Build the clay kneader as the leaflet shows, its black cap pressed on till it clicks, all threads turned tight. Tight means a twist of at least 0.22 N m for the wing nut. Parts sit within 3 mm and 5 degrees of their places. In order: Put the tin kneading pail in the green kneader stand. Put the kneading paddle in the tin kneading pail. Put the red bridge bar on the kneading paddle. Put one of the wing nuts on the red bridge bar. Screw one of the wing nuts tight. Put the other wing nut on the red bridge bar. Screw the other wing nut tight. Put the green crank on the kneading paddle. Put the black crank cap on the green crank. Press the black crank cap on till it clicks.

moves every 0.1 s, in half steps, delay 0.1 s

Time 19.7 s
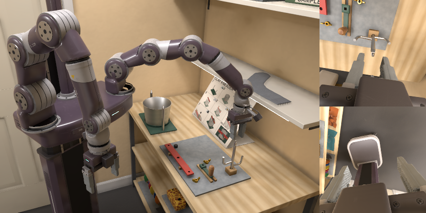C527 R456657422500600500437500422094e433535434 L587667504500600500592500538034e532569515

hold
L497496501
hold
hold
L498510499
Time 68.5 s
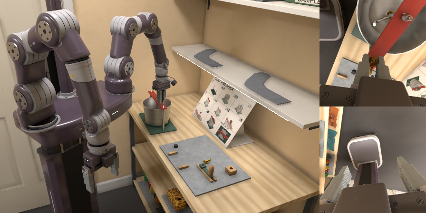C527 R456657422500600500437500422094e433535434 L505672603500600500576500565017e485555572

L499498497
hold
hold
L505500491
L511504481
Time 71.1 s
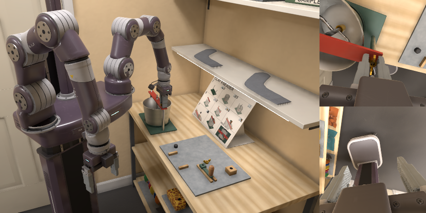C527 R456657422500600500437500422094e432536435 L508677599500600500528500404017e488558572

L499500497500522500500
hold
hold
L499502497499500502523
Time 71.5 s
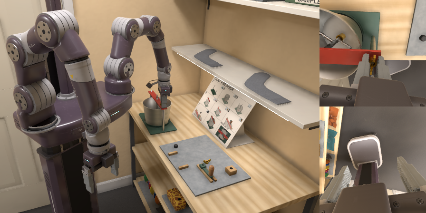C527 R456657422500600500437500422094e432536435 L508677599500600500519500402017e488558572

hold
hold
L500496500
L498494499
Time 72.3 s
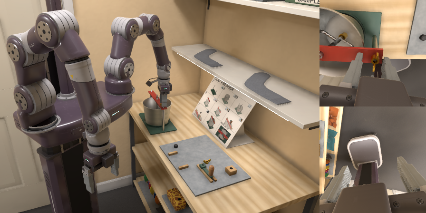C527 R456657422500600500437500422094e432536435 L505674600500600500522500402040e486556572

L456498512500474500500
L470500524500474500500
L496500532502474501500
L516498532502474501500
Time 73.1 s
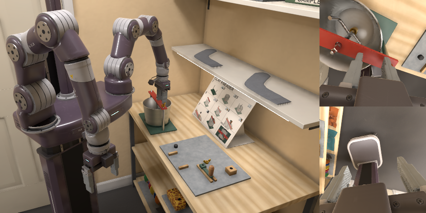C527 R456657422500600500437500422094e432536435 L508674609499600499558500419040e487559576

L511498465501474498500
L491498456501474498500
L472498448500474500500
Re501500498 L458498449498474499500e477486476
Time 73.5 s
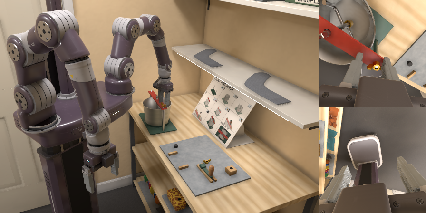C527 R456657422500600500437500422094e432536435 L507674601499600501574501432040e487556572

L450498463498474499500
L454498488498476499500
L465500510497476501500
L480500528499474502500
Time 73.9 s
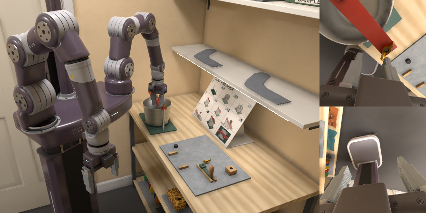C527 R456657422500600500437500422094e433536435 L498674597500600500585500448040e482555570

L499500543501474503500
L514498549502474501500
L526498540503474499500
L530500519500476500500
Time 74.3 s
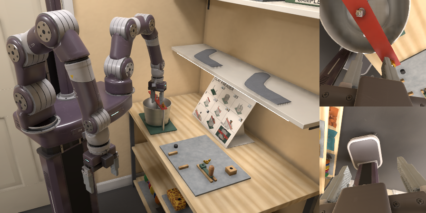C527 R456657422500600500437500422094e433536435 L500674606500600500594500466040e483557575

L531498494500476500500
L528498475501474498500
L518498453501474498500
L504498436500474500500
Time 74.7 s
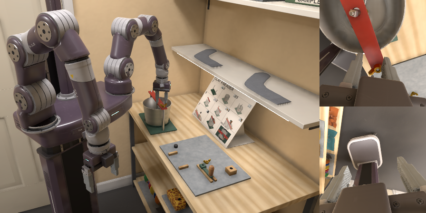C527 R456657422500600500437500422094e433536435 L506674602500600500599500485039e486557572

L490498437500474500500
L478498449498476499500
L468498471498474499500
L464500494500474500500
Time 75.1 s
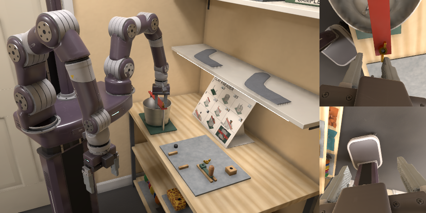C527 R456657422500600500437500422094e433536435 L502674592500600501600500506040e485554567

L465500517499476502500
L472498537497476501500
L485498547500474500500
L500498546502474501500
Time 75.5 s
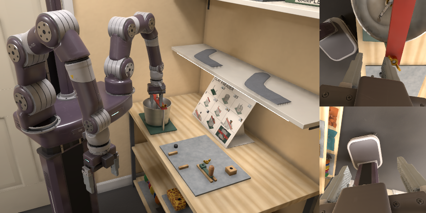C527 R456657422500600500437500422094e433536435 L497675598500600500597500525040e481555571

L517500530500474500500
L533498511500474500500
L538498489502474501500
L540498470503474499500
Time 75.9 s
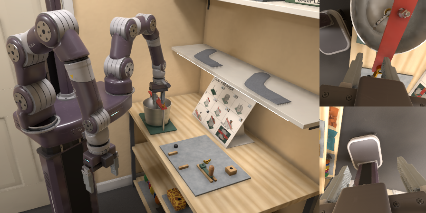C527 R456657422500600500437500422094e433536435 L503675601499600499590501544039e485557572

L535498453501474498500
L525498443501476498500
L505498446500476500500
L486498460498474499500
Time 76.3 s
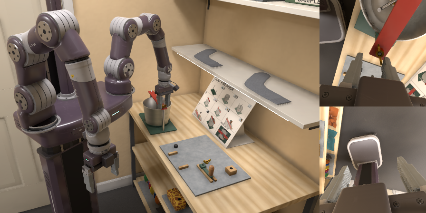C527 R456657422500600500437500422094e433536435 L508675591499600501579500561040e488555567

L471500479498474499500
L460500498498476499500
L455498518500474500500
L461498533500474500500
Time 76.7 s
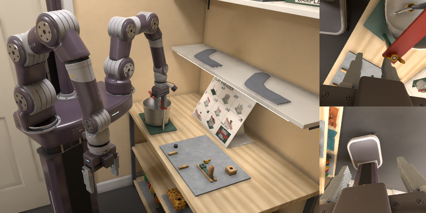C527 R456657422500600500437500422094e433536435 L501675590500600500566500575040e484554567

L478498538500474500500
L501498535500474500500
L523500524502474501500
L539500513502474501500
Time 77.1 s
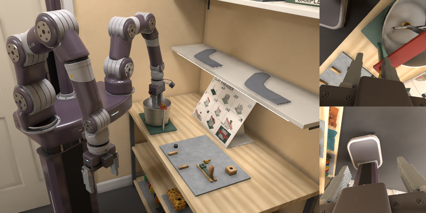C527 R456657422500600500437500422094e433536435 L500675597500600499549501587039e484555571

L553498495502474501500
L556498486500478500500
L527498497501486498500
L492498514
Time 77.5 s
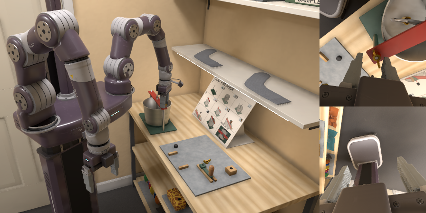C527 R456657422500600500437500422094e433536435 L509675597499600500534500594040e489557570

L483498513
hold
L498498499
hold
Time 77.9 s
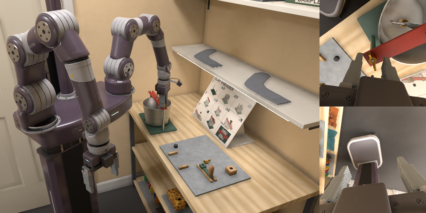C527 R456657422500600500437500422094e433536435 L508675599500600500534500594040e488557571

hold
hold
L498498499500500500460
hold
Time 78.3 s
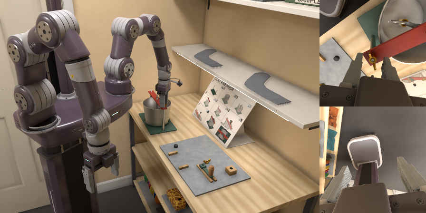C527 R456657422500600500437500422094e433536435 L508675599500600500534500594028e488557571

hold
hold
hold
hold
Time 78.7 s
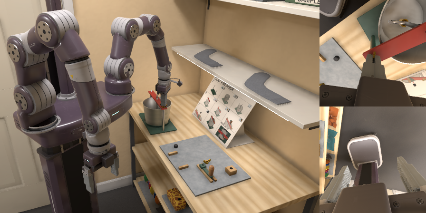C527 R456657422500600500437500422094e433536435 L508675599500600500534500594003e488557571

L498498499500538500505
L497498498500576500500
L497498498500586500500
L498498499500586500500
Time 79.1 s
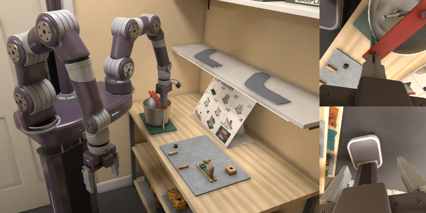C527 R456657422500600500437500422094e433536435 L508675599500600500572500569004e488557571

L498498499500588500500
L498498499500582500500
L498498499500552500505
L498498499500520500505
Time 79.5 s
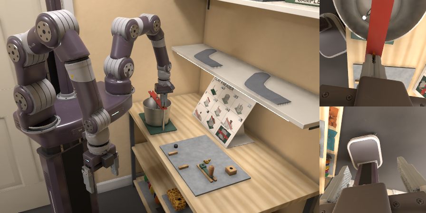C527 R456657422500600500437500422094e433536435 L508675599500600500597500523005e488556571

L498498499500506500505
hold
L498498499500504500505
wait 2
L498498499500502500526
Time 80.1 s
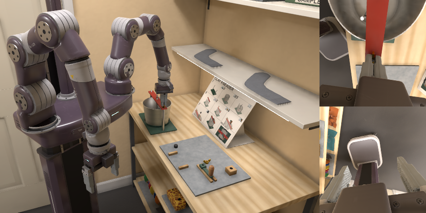C527 R456657422500600500437500422094e433536435 L508675599500600500598500522006e488556571

hold
hold
hold
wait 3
L501488494500504500500
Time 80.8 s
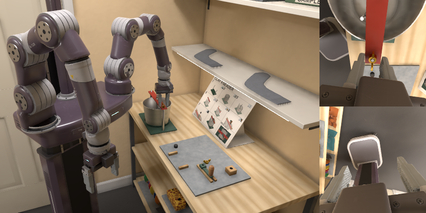C527 R456657422500600500437500422094e433536435 L508675599500600500598500521032e488556571

L505478487500506500500
L515472477500512500500
L522474464500518500500
L531480453500526500500
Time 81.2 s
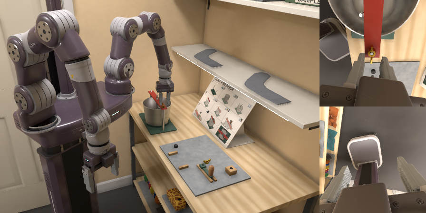C527 R456657422500600500437500422094e433536435 L510671595500600500599500513032e489552567

L539488444498532499500
L546504434498536499500
L552522424498540499500
L553532422498542499500
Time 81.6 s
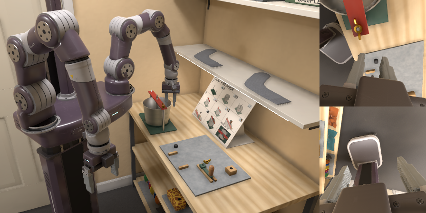C527 R456657422500600500437500422094e433536435 L520670582499600500599501488032e496552559

L553536422498542499500
L554540420498542499500
L554540420498542499500
L553540422499542497500
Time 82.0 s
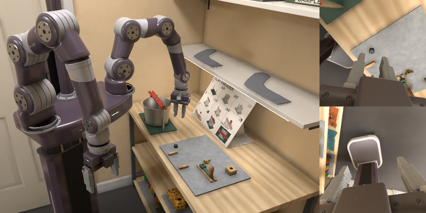C527 R456657422500600500437500422094e433536435 L532679565499600500590501457032e507559550

L553540422499542497500
L554540420498544499500
L554538420498544499500
L553538422498542499500
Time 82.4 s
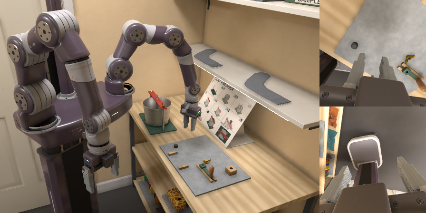C527 R456657422500600500437500422094e433536435 L544688547499600501571501430032e517568539

L552538424498542499500
L550536427499540497500
L545534433497536496500
L536528444497530498500
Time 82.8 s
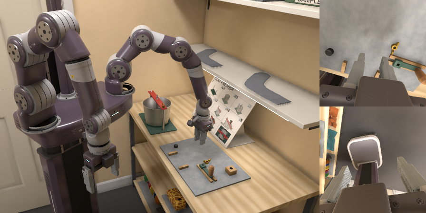C527 R456657422500600500437500422094e433536435 L555696531499600501546501411032e523578529

L528520458498522499500
L518512471498516499500
L510508483499510497500
L505502491
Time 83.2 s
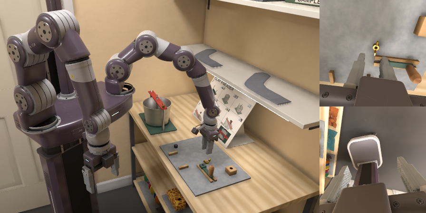C527 R456657422500600500437500422094e432536435 L561700523499600500532500405032e526583524

hold
L497498501500500500500
L497498501
hold
hold
